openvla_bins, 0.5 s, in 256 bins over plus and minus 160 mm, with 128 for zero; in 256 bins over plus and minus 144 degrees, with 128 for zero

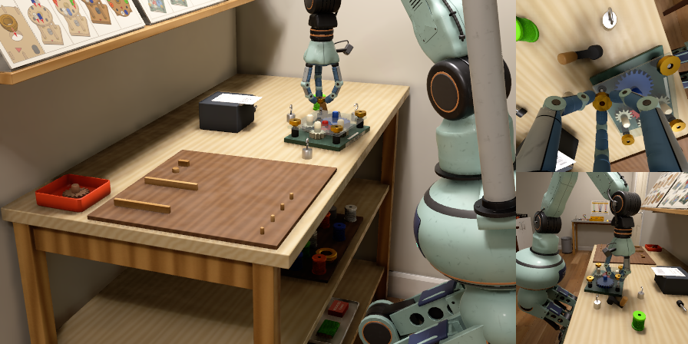R 163 -195 1828, 1 94 35, 6 35 -93, 24, tips 0 -20 146, 17 10 146, -17 9 146. Base. Camera 554, -1 -93 -36

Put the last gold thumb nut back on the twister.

129 132 130 128 128 128 17 128 125 129 131 130 130 125 130 130 128 128 128
